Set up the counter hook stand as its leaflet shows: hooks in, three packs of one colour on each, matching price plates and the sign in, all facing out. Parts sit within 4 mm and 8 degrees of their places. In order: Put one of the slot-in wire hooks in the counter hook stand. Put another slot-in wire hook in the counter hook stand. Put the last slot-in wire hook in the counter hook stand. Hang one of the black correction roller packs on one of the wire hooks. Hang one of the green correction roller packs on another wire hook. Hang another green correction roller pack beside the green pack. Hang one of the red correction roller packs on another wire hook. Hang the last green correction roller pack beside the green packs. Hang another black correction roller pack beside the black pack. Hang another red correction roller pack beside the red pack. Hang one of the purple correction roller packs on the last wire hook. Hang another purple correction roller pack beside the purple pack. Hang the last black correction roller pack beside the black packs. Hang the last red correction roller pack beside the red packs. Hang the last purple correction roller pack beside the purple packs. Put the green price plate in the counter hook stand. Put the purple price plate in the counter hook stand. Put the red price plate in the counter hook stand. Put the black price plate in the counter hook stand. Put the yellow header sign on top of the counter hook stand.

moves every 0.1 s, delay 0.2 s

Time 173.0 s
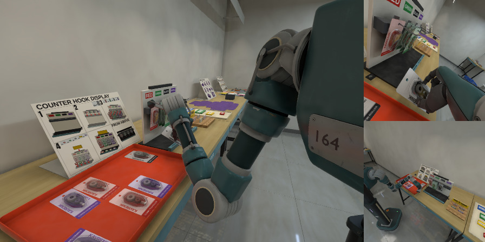C517 R499570445485593534537474589023t515521624i516573625m507545563r490542556l478542551e529579344

R524497545521499529500
R524499547519499529500e532504514
R523498550515498529500e531501525
R520496554510497529500e532497539
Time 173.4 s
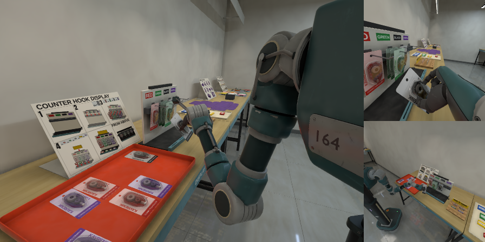C517 R505567464451567556547467582023t515521624i516573625m507545563r490542556l478542551e542582347

R518492557504494528500
R515489557499492524500
R512487554494490521500t503520495i501480495r499501499
R506488547492489516500
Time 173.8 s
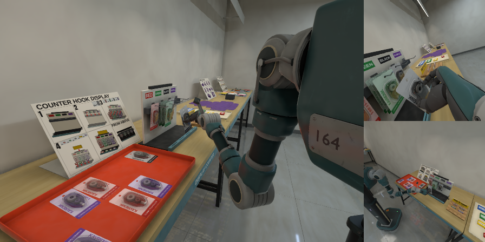C517 R511563487426537556553479582023t515521624i516572625m507545563r490542556l478542551e557578367

R500490539493491512500
R493493528495494507500
R488497517497497504500
R489499508
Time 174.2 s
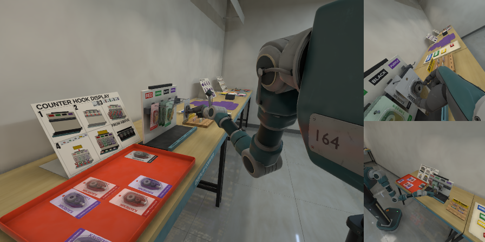C517 R512559504414526544544496590023t517521624i514572625m507545563r490543556l478542551e568570384

R494500502499500500500
R498500500
hold
R500500499
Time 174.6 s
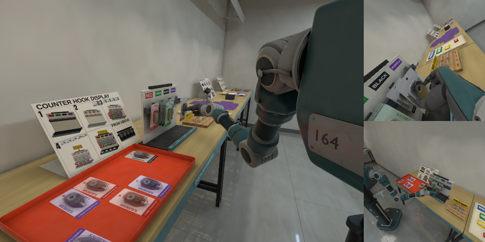C517 R508558508412524540542501591023t517521624i514572625m507545563r490543556l478542551e567566390

Rt500520495
hold
hold
hold
hold
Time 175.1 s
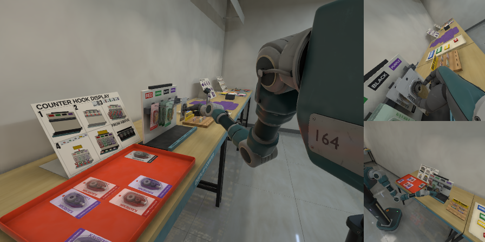C517 R508559509412524540542501591023t516521624i514572625m507545563r490543556l478542551e567566390

R499500498
hold
hold
hold
R498500498503500500500
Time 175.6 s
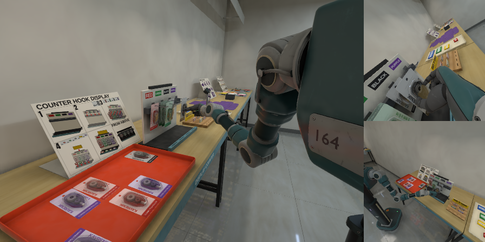C517 R508559508412525540542501591023t516521624i514572625m507545563r490543556l478542551e566566389

R497502498505501501500
R496503499504501501500
R494503500
R494502501501500500500
R495502501t500520495
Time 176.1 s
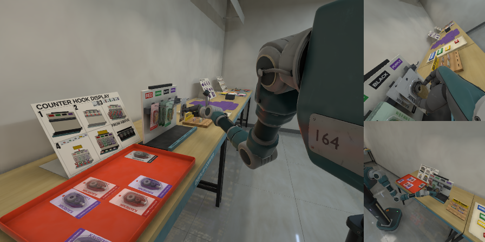C517 R507560508412522542543497590023t516521624i514572625m507545563r490543556l478542551e565567389

R497500501
hold
hold
hold
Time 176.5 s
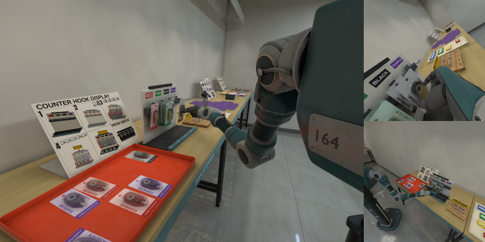C517 R505560509412521542543496590022t515521624i514572625m507545563r490543556l478542551e564567389

R496502500500501501500
R491504503499501501500
R485503506
R481500508
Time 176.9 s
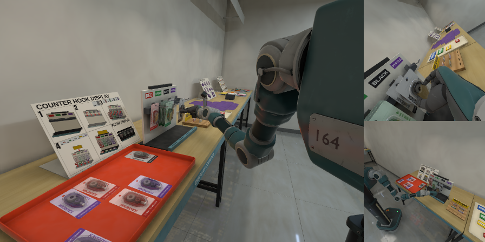C517 R504561510412521543543497590022t515521624i514572625m507545563r490543556l478542551e562567389

R478498509
R478498509
R484500507
R490502504
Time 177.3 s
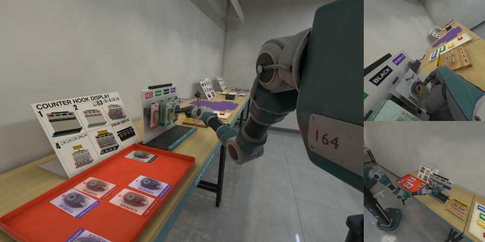C517 R495561514412521543543497590022t514521624i514572625m507545563r490543556l478542551e554565393

hold
hold
hold
hold
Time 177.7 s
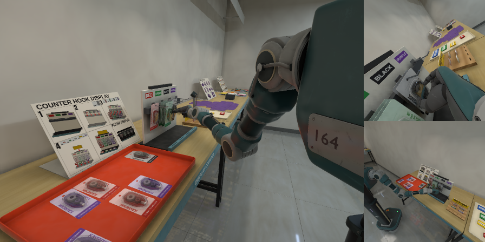C517 R493562515412521543543497590022t515521624i514572625m507545563r490543556l478542551e552564394

hold
Rt500510498i502489498
Rt499500500i500499500
Rt500499500i500501500
Rt500499500i500502500
Rt500498500i500502500
Rt500497500i500502500
Rt500496500i500503500
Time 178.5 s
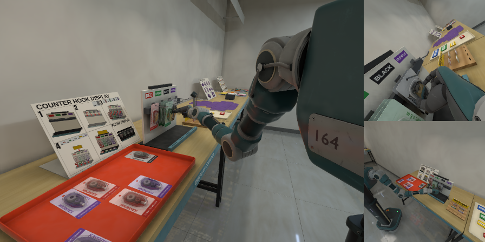C517 R493562515412521543543497590026t515519624i514575626m507545563r490543556l478542551e552564394

Rm500499505r500499502l500499501
Rt500499500m500500506r500498506l501498505
Rm500500506r500499504l500499504
Rm500500506r501498504l500499503
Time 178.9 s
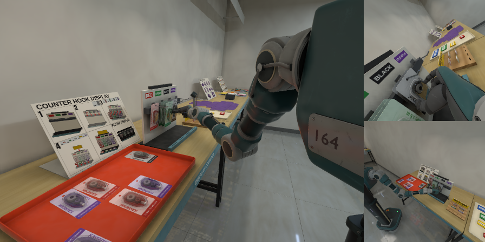C517 R493562515412521543543497590031t515515624i514578626m507544567r490542558l478540553e552564394

Rr500499505l501498503
Rm500499504
Rl501499502
Rr500500502l500500501
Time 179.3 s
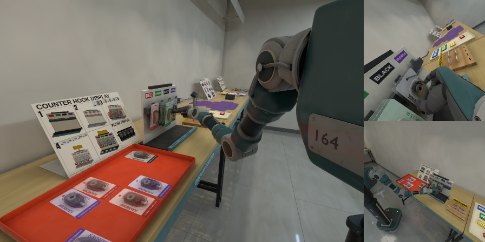C517 R493562515412521543543497590030t515516624i514578626m507544573r490540564l479538557e552564394

R505499496l500501501
R514500491
R526501485l500501501
R535502480e534508485
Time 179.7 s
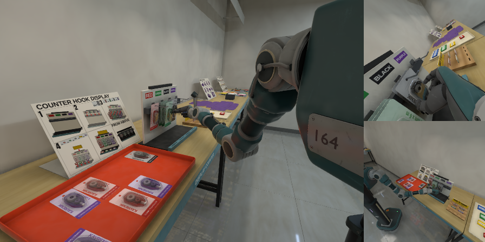C517 R495562514412521543543497590030t515516624i514578626m507543574r490540566l479539559e554565393

R533502475499501499500t500498500i500502500e530510480
R523504471498501498500e516512476
R505505467498502496500e495516472
R488507463496502493500e476519469
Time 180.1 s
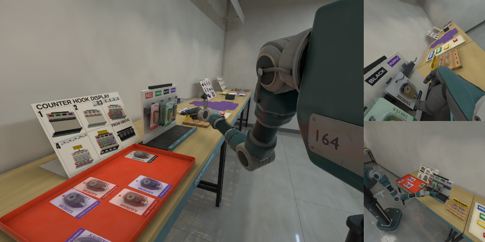C517 R508564505413523544545498590032t515514624i514580626m507543574r490540566l478539559e565570384

R474509458495503491500e460520466
R465511454494504490500e450517462
R459512451493505489500e446512460
R457511449492505488500e446507459
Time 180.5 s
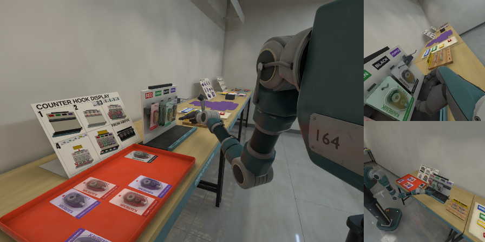C517 R501568489418536546548498588033t515514624i514580626m507543574r490540566l478539559e551578369

R458511449491505488500e449501460
R459510448490503488500e453497462
R459507448488502488500e457493466
R460506448486500487500e460489472
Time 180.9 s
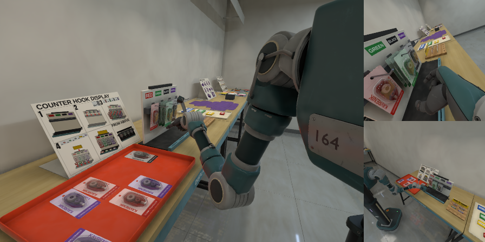C517 R485573467429554546554499584033t515514624i514580626m507543574r490540566l478539559e531579351

R461503449483499487500e462486479
R463502449480497487500
R464501449479496486500
R463501448480496485500
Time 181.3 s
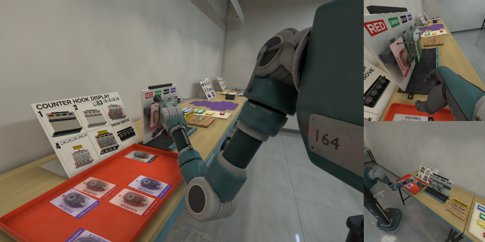C517 R471575446441574531554508584033t515514624i514580626m507543574r490540566l478539559e516574340

R462501448483495484500
R461501448486494482500e481488498
R460502449489493481500e486490501
R461503450492493479500e483488497
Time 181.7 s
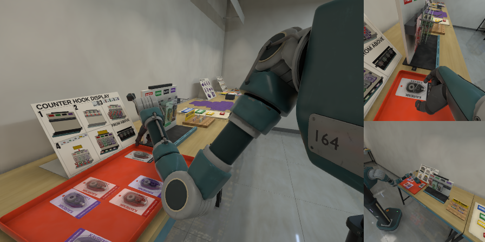C517 R457577423459591509552515584033t515514624i514580626m507543574r490540566l478539559e505567335

R459502449494493479500e480485496
R459502448495492479500e479483497
R461503451496492480500
R464503454496493481500
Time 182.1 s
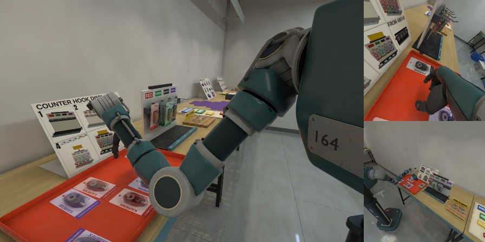C517 R442579402488599499547506588033t515514624i514580626m507543574r490540566l478539559e498562333

R470504460496494484500
R477507469497496488500
R486511480498497493500
R493514489499498497500
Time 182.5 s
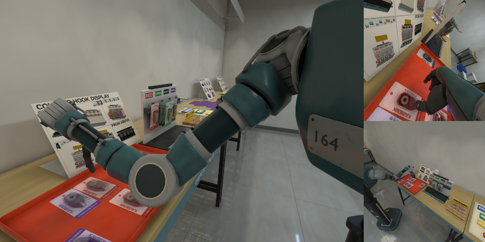C517 R430581385512599496540499591033t515514624i514580626m507543574r490540566l478539559e489553331

R498513495499499499500
hold
hold
hold
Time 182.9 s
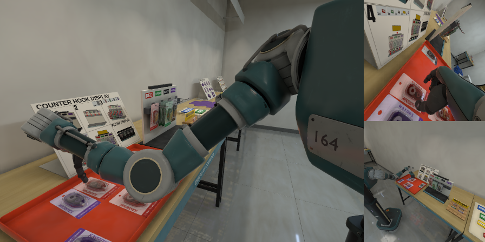C517 R428586382515599495539499592033t515514624i514580626m507543574r490540566l478539559e489552331

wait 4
R502499500
hold
hold
hold
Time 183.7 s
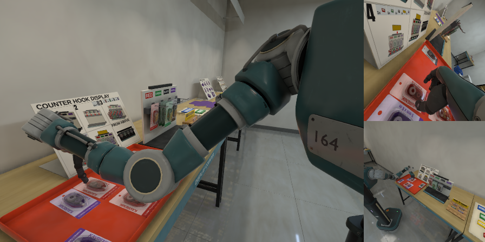C517 R429586382515599495539499592033t515514624i514580626m507543574r490540566l478539559e489552331

R502505499
R502511499
R502516499
R501515499
R502514499
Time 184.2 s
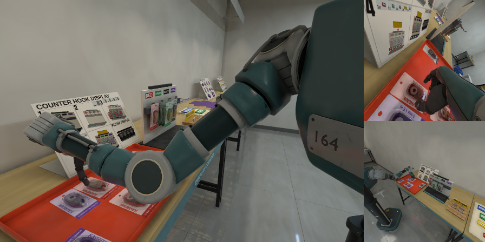C517 R429590382515599495539499592033t515514624i514580626m507543574r490540566l478539559e490553331

R502511499
R502507499
R501502499
hold
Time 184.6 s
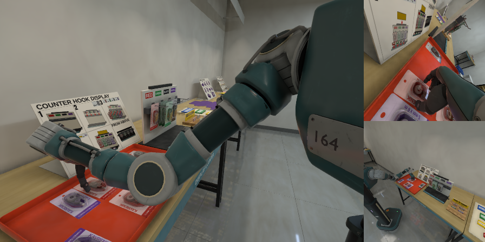C517 R429595382515599495539499592033t515514624i514580626m507543574r490540566l478539559e490554331

hold
Rt500503500i500497500
Rt500506500i500495500
Ri500495500
Rt500505500i500494500
Rt500504500i500494500
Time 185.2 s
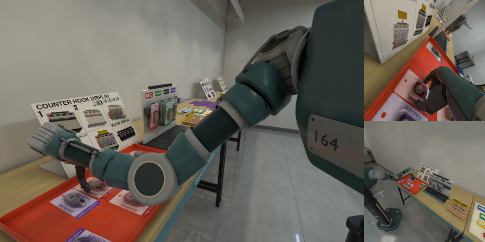C517 R429595382515599495539499592028t515517624i514576626m507543574r490540566l478539559e490554331

Rt501502499i501496499
Rt501510498i502489498m500500498r500501498l501500499
Rt502518496i503482496m500500497r500500497l501500497
Rt501521496i502481496m500500497r500500497
Rt501521495i502480495m500500497r500500497l501500497
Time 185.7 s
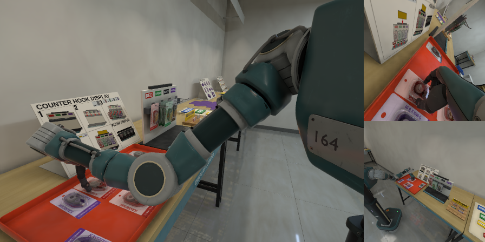C517 R429595382515599495539499592024t515519624i515573625m507543573r490540565l479539559e490554331

Rm500500497r500500497
Rm500500497r500500497l500500498
Rm500500497r500500497l500500498
R501497499
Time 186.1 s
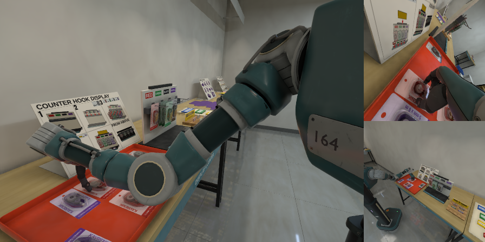C517 R429595382515599495539499592023t515520624i515573625m507543569r490540561l479539555e490554331

R501489499m500500497r500501497l500501498
R502479500
R507472503502500502500m500500497l500501498e502503502
R513469508505500505500m500501498r500501499l500501499e510510503
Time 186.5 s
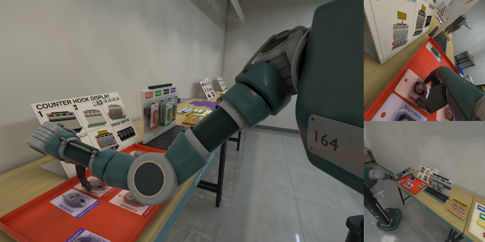C517 R429592382515599495539499592023t515520624i515573625m507543566r490541558l479540553e490554331

R524471516509500510500e523523503
R535472523512499515500e534532506
R544474529515499518500m500501499r499501499l500501499e545537508
R548473533517499521500e551536511
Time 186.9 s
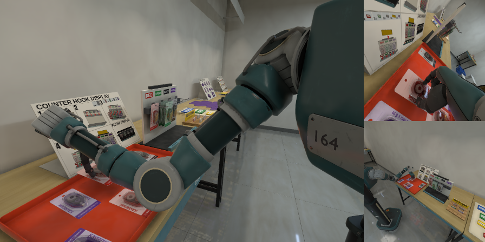C517 R435581387505600503539495592023t515520624i515573625m507544563r490541557l478541551e499563332

R549476536518498523500e557533515
R549478538518497524500e561530515
R549481540518497525500e571526525
R548484541518497526500e588521543
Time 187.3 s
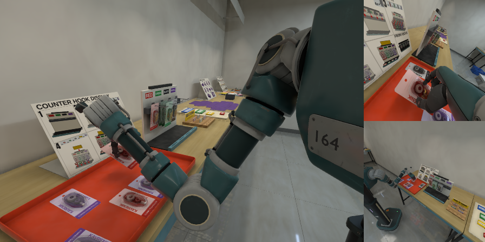C517 R452570403473593524539488591024t515520624i515573625m507545563r490542556l478542551e522576338

R547487543518496527500e604509556
R545489544517495528500e612492556
R544491545515494528500e608476549
R541493547512495528500e585475521
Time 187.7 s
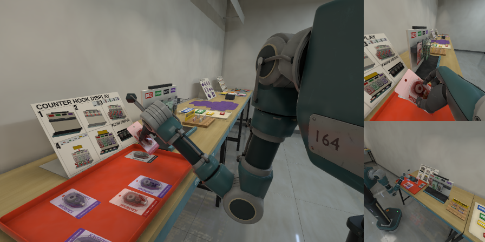C517 R469564421440569540539482590024t515520624i515573625m507545562r490542556l478542551e561580359

R539495551509496527500e554483498
R536497553506498526500e530491489
R532499553503499524500e514495496
R527500551500499521500
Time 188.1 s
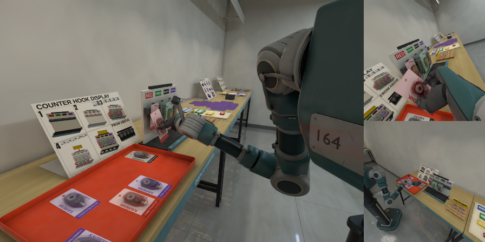C517 R484560442416535542540486591024t515520624i515573625m507545562r490542556l478542551e586572364

R519501544498500517500
R509501535498501512500
R497501523499501507500
R491501514
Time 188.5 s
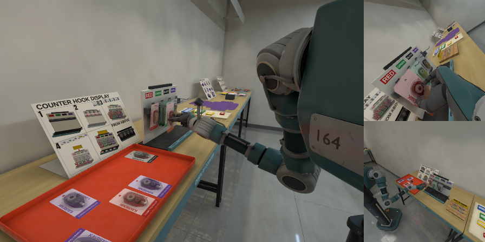C517 R492558461409511540540498592024t515520624i515573625m507545562r490542556l478542551e586572367

R492500507
R497500502500501500500
hold
hold
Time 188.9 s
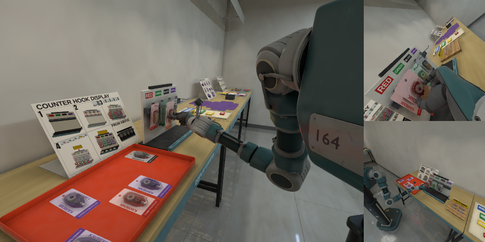C517 R489558467409507540540501591024t515520624i515573625m507545562r490542556l478542551e581573369

hold
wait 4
R499500498
hold
hold
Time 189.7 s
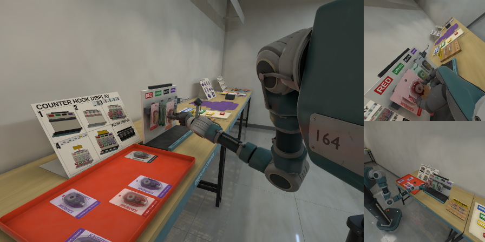C517 R489559467409507541541501591024t515520624i515573625m507545562r490542556l478542551e581573369

hold
R496502500
R493505500
R492505500
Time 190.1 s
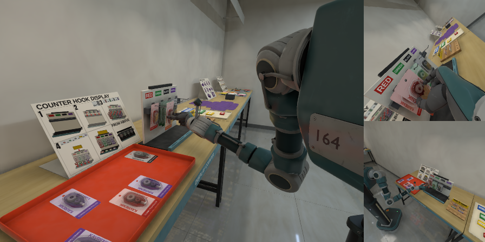C517 R489559467409507541541501591024t515520624i515573625m507545562r490542556l478542551e580573369

R494503501e495500504
R495502501
R496502501
R497501500
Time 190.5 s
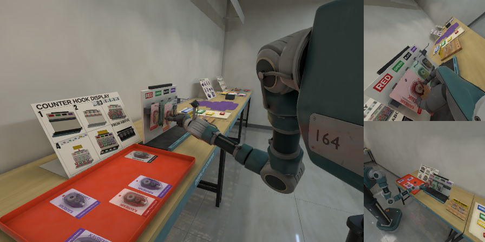C517 R486561468409507541541501591024t515520624i515573625m507545562r490542556l478542551e578574369

hold
hold
hold
R496502502499500500500
R492504504
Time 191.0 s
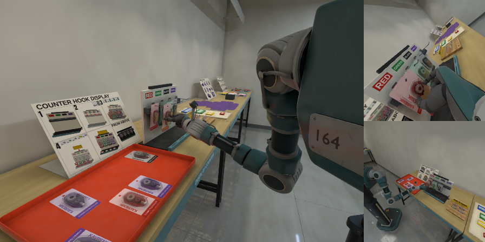C517 R485561468409507541541501591024t515520624i515573625m507545562r490542556l478542551e577574369

R486503507
R482501508
R479499509
R478498509
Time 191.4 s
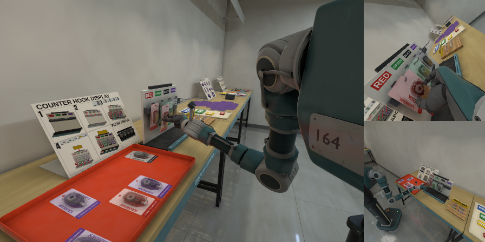C517 R481563470409507541541502591024t515520624i515573625m507545562r490542556l478542551e571575372

R483500507
R490502504e490499507
R497502501
R500500500
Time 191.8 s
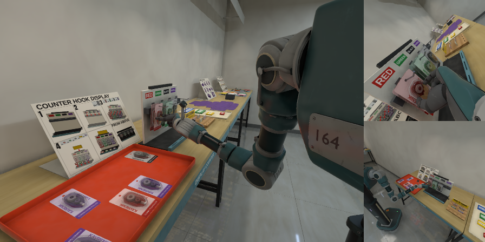C517 R473562473409507541541501591024t515520624i515573625m507545562r490542556l478542551e565575374

hold
hold
hold
Rt501510498i501490498
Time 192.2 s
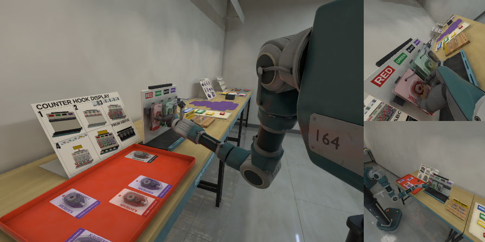C517 R472563474409508541541501591024t515520624i515573625m507545562r490542556l478542551e564575375

Rt499500500i500499500
Rt500499500i500501500
Rt500499500i500502500
Rt500499500i500502500
Rt500498500i500502500
Rt500497500i500502500
Rt500498500i500502500m500499503r500499502l500499501
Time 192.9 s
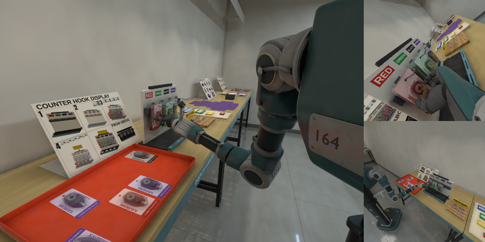C517 R472563474409508541541501591028t515518624i515576625m507545562r490542556l478542551e564575375

Rm500499506r501497503l501497503
Rr500499506l500499504
Rm500500506r500499504l500499503
Rm499500506r500500503l501499506
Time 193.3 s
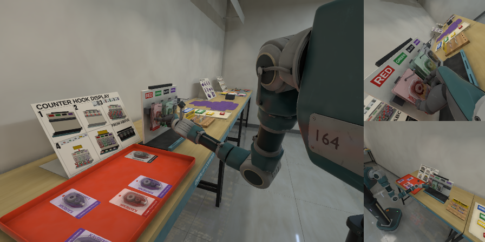C517 R472563474409508541541501591030t515516624i515578625m507544568r490540560l478540553e564575375

Rr500500502
Rr500500502
Rm500500501r500500502
Rr500500502
